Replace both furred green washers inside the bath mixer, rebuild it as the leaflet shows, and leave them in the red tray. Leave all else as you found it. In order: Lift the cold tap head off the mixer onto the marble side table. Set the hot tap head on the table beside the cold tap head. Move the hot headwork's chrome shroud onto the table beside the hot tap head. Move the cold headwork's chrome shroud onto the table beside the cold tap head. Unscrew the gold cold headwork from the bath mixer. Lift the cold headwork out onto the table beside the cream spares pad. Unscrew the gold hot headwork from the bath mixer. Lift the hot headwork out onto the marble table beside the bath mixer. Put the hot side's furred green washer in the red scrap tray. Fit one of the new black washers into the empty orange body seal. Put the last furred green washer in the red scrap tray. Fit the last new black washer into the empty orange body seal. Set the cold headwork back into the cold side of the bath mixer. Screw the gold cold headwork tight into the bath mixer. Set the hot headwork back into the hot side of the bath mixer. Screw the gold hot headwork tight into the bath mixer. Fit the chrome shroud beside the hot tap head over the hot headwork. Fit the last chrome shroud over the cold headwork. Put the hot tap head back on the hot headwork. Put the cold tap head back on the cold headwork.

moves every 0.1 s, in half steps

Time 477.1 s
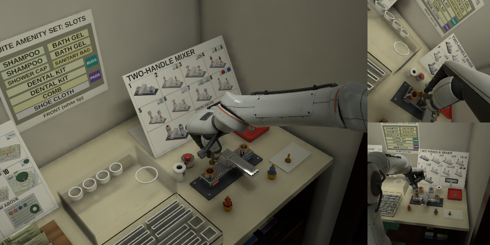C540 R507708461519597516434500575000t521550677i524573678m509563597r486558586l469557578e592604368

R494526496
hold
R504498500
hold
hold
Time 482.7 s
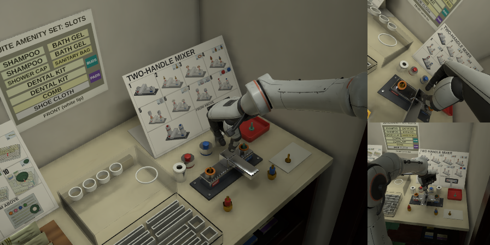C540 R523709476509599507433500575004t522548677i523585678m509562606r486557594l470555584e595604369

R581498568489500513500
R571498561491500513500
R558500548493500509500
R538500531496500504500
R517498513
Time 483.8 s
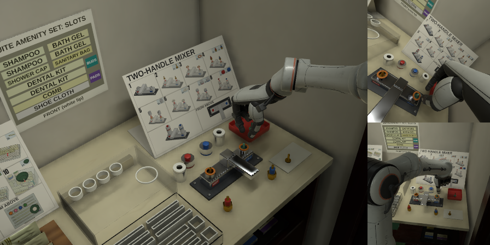C540 R538709488500600500434500575004t522548677i523585678m509562606r486557594l470555584e596605377

hold
hold
hold
R493520490
R489540483
R491546485
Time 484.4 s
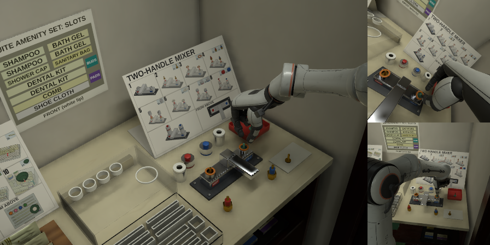C540 R536713486500600500434500575004t522548677i523585678m509562606r486557594l470555584e595605378

R495536492
R498520496
hold
hold
Rt500503500i500497500
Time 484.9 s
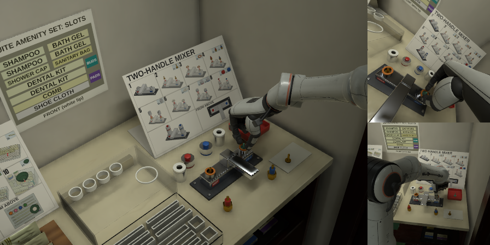C540 R535718485500600500434500575004t522548677i523585678m509562606r486557594l470555584e594606379

Rt500505500i500495500
Rt500505500i500494500
Rt500505500i501494500
Rt500505500i501494500
Rt500502499i501497499
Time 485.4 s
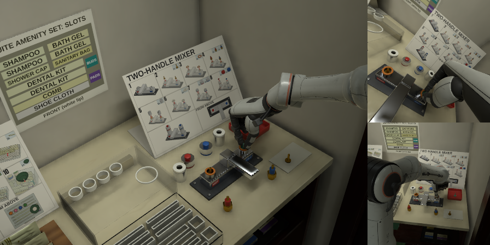C540 R535718486500600500434500575000t522554678i523578679m509562606r486557594l470555584e594606379

Rt500504498i500496498m500500497r500501497l501501498
Rm500499495r500500496l501501497
Rt500506499i500495499r500500496l501501496
Rm500500496r500500496l500501497
hold
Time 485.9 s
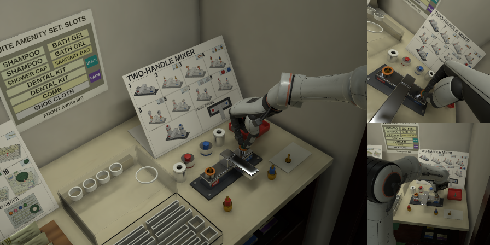C540 R535718485500600500434500575000t521554677i523578679m509561599r486557588l470557579e594606379

R502498500i501494498m500501497r499501497l500500499
R500494502
R500488502
R500484500
R500484500
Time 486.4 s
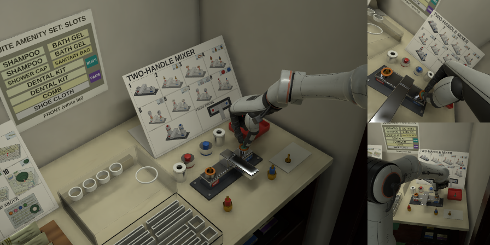C540 R535716486500600500434500575000t521554677i523578679m509562597r486558586l469557579e595606379

R500484500
R500486498
R502490498
hold
hold
R500498500
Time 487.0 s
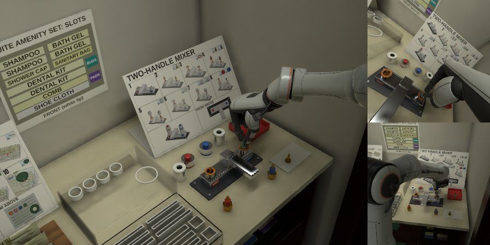C540 R535714486500600500434500575000t521554677i523578679m509562597r486558586l469557579e595605378

R500494500
R500472502
R503452508500506500500
R506454522500518500500
R505470538500528500500
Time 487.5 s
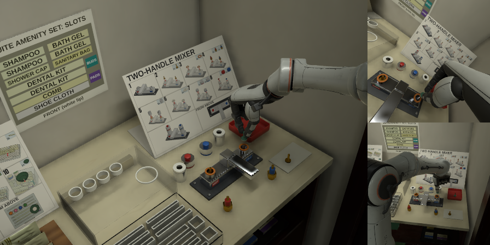C540 R536706489500600500441500581000t521554677i523578679m509562597r486558586l469557579e595605377

R505484546500534498500
R506494548500536498500
R505500546502534500500
R505500546502534500500
R505498546502534498500t502506498l501500499
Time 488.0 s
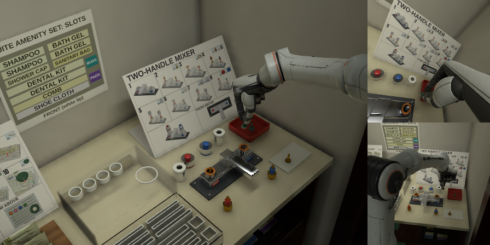C540 R537704501499600499467501594000t521554677i523578679m509562597r486558586l469557579e592607382

R505500546502534498500
R508500548502536498500
R507500546502536498500
R505498546502534498500
R506500548502534498500
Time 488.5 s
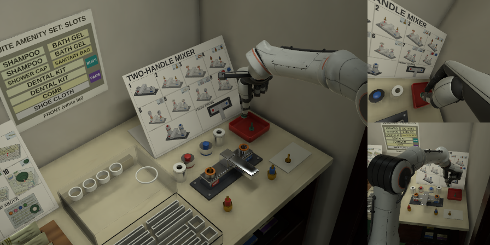C540 R539704516499600499503501600000t522554677i523578679m509562597r486558586l470557578e585612394

R505502546502534498500
R505510544502534498500
R505536540502530498500
R504564532502526498500
R503570518502516498500
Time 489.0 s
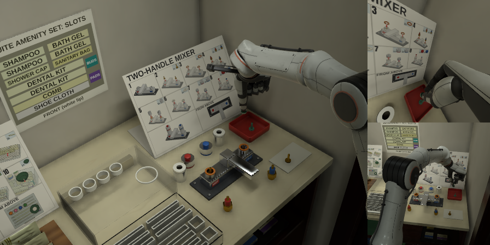C540 R540712526500600499529501596000t522554677i523578679m509562597r486558586l470557578e580619404

R502556506
R502532498
hold
hold
hold
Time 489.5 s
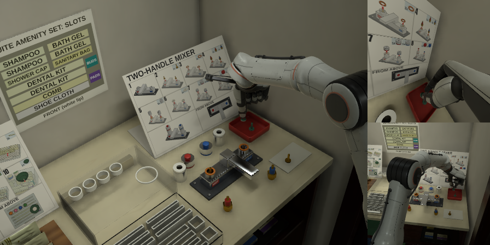C540 R540720527500600500531500595000t522554677i523578679m509562597r486558586l470557578e578621407

R500514498
R500530498t500505499
R502536498
R502528498
R502514500
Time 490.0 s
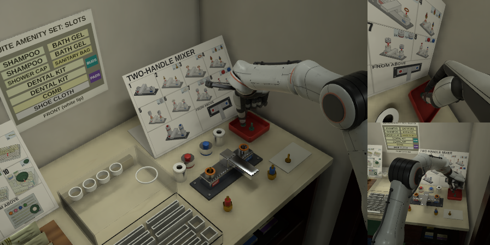C540 R540727527500600500531500595000t522554677i523578679m509562597r486558586l470557578e577623409

hold
hold
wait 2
R500500498
R500502498
R502506498
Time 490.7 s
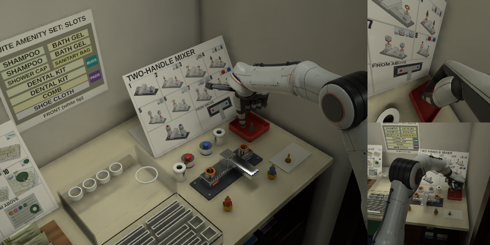C540 R540728527500600500531500595000t522554677i523578679m509562597r486558586l470557578e577623409

R502508498
R502510498
R500510498
R502498498
R502496498
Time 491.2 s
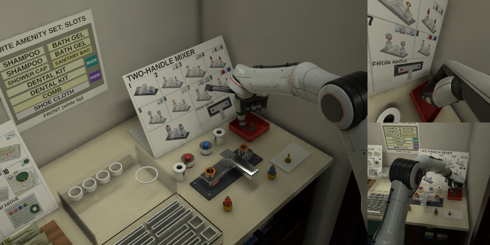C540 R540729527500600500531500595000t522554677i523578679m509562597r486558586l470557578e577623409

hold
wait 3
Rt500504499i500497499
Rt500501500i500499500
Rt500499500i500501500l500500501
Rt500498500i500501500l500500501
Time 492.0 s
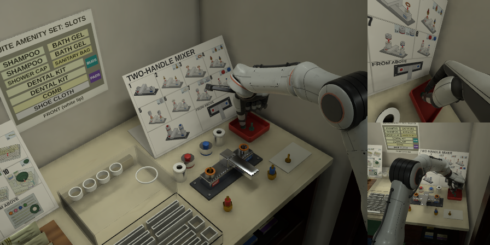C540 R540729527500600500531500595000t522553678i523579679m509562597r486558586l469557578e577623409

Rt500498500i500502500l500500499
Rt500498500i499503500l501500499
Rt500495500i499507500m500500502r500500502l501499501
Rt500495499m500500503r500500503l501499503
Rt500497499m500499505r500498504l501499505
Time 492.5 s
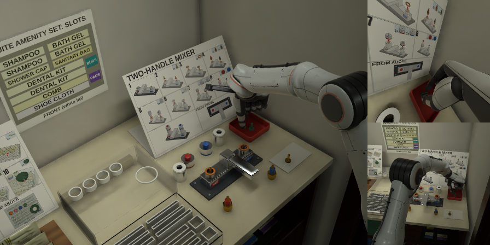C540 R540729527500600500531500595006t521547677i522585679m509562600r486558588l469556580e577623409

Ri500502500m500499505r500499504l501499503
Rm500500503r500500503l500500503
Rm500501502r500500503l500500502
Rr500500502
Rm500500501
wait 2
R502470498
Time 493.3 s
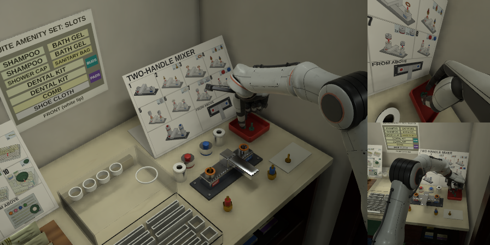C540 R540729527500600500531500595006t522547677i522586679m509562605r486557593l469555584e577623409

R505446492500496500500
R520448474500482500500
R537476457498470500500
R542490451500466502500
R544496447500464502500
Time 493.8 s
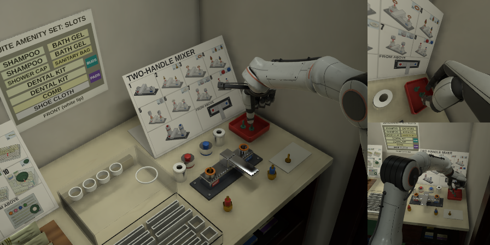C540 R546720519500600501513499599006t522547677i522586679m509562605r486557593l469555584e585614399

R542498447498464500500
R544500447498464500500
R540498451498466502500
R537498455498470502500
R535498459498472502500
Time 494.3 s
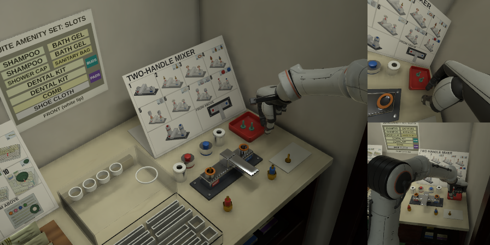C540 R557720506501600501480499598006t522547677i522586679m509562605r486557593l469555584e594608387

R531500462498474502500
R531500462498474500500
R533498459498472500500
R533498459498472502500
R535498457498470502500
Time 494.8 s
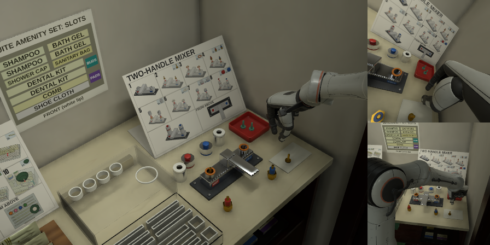C540 R566720496501600501456499590006t522547677i522586679m509562605r486557593l469555584e599605379

R539500453498466502500
R537500453498466502500
R529498464498474502500
R520498474496482500500
R511500487
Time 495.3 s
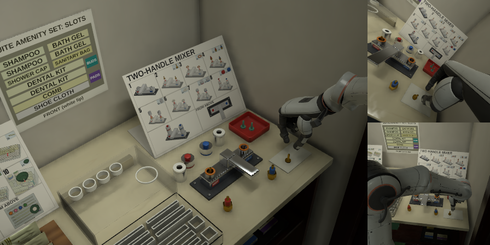C540 R574720485500600501434499575006t522547677i522586679m509562605r486557593l469555584e602604374

hold
R500500498498500500500
hold
hold
R491518491
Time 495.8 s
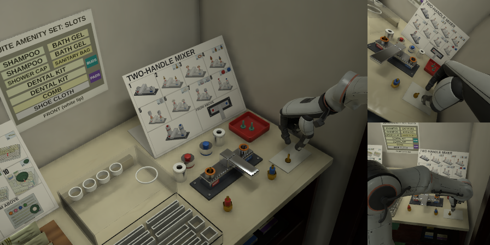C540 R575720485500600500434500575006t522547677i522586679m509562605r486557593l469555584e602604374

R485536483
R487546485
R493538492
R498524496
hold
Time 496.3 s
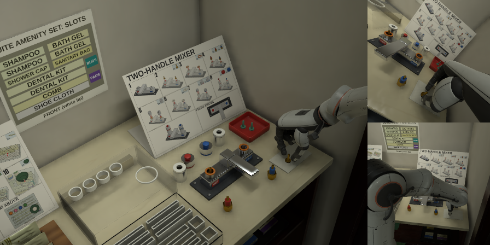C540 R572730482500600500434500575006t522547677i522586679m509562605r486557593l469555584e602605377

hold
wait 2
Rt500505500i501494500
hold
Rt500505500i501493500
Rt500504500i500493500
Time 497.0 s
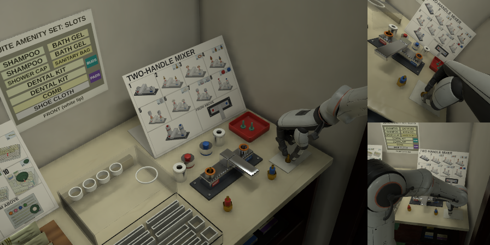C540 R572729482500600500434500575000t522551677i523580679m509562605r486557593l469555584e602605377

Rt499504500i500493500
Rt499500500i500496499
Rt500504499i501494498m500500498r500501499l501500499
Rt501505498m500500496r500501496l501501497
Ri500499499m500500495r500500496l501501496
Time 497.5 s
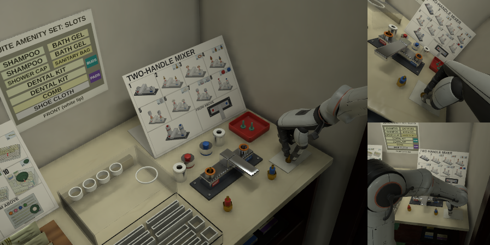C540 R572729482500600500434500575000t521549677i524573678m509562602r486557591l470556582e602605377

Rm500500495r500500496l501500496
Rm500500496r500501497l500501497
hold
hold
R502472498
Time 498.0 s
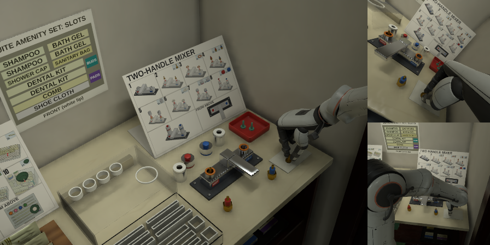C540 R572729482500600500434500575000t521549677i524573678m509562597r486558587l469557579e602605377

R500440498
R494410502
R482400503
R452416506
R418440508
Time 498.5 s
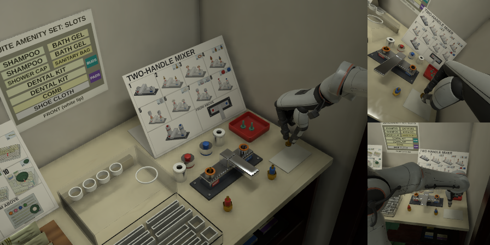C540 R567709483500600501434499575000t521549677i524573678m509562597r486558587l469557579e602603367

R399472512
R391490512
R391502512
R397508512
R428524507
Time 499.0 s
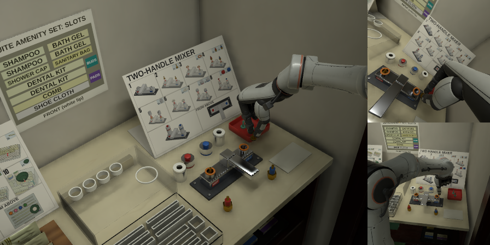C540 R539706486501600499434501575000t521549677i524573678m509562597r486558587l469557579e597605374

R462538503
R488528499
hold
hold
hold
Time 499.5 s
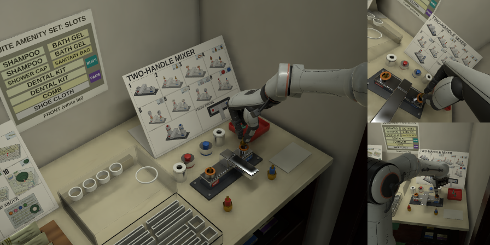C540 R534712487500600500434500575000t521549677i524573678m509562597r486558587l469557579e595605378

hold
R502502500
R502506500
R502508500
R502508498
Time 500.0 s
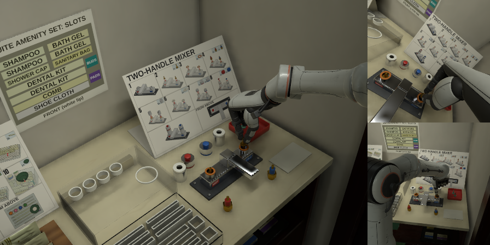C540 R534713487500600500434500575000t521549677i524573678m509562597r486558587l469557579e595606378

R502508498
R500510498
R500510500
R500510498
R502498498
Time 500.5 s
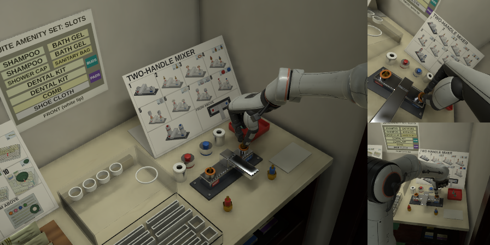C540 R534715487500600500434500575000t521549677i524572678m509562597r486558587l469557579e594606379

hold
hold
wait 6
R502500498
R504500500
R502500502
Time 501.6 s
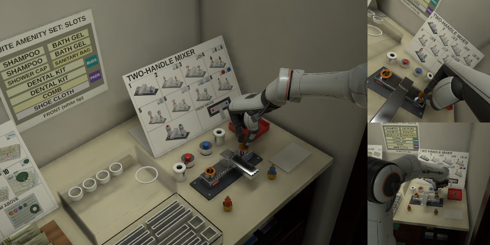C540 R534715487500600500434500575000t521549677i524572678m509562597r486558587l469557579e594606379

R500500502
R498500500
R498500500
R498500498
hold
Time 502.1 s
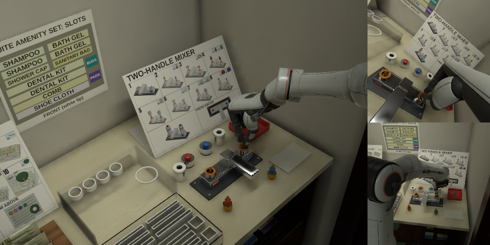C540 R534715487500600500434500575000t521549677i524572678m509562597r486558587l469557579e594606380

R500502496
R500500496
R502500496
R502500496
hold
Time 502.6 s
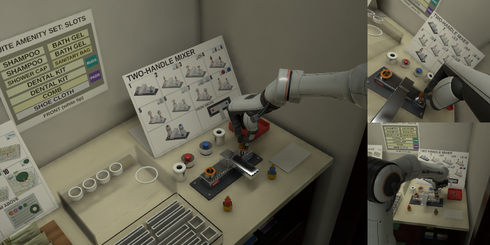C540 R534716486500600500434500575000t521549677i524572678m509562597r486558587l469557579e594606379

R504498498
R504498500
R502500502
R500500504
hold
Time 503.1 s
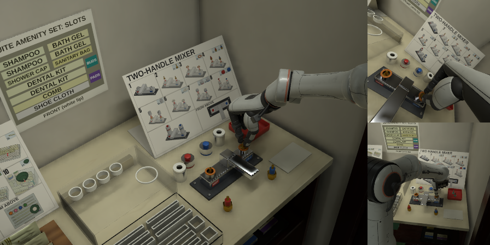C540 R534716487500600500434500575000t521549677i524572678m509562597r486558587l469557579e594606379

hold
hold
hold
R500502498
R500506498
R502510498
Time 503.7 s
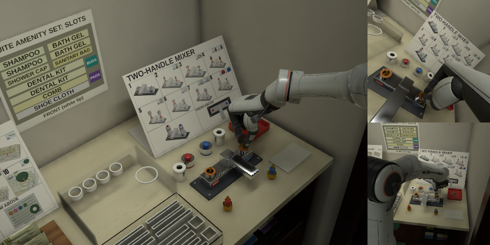C540 R534717487500600500434500575000t521549677i524572678m509562597r486558587l469557579e594606380

R502508500
R502506500
R500506498
R500508498
R500506498
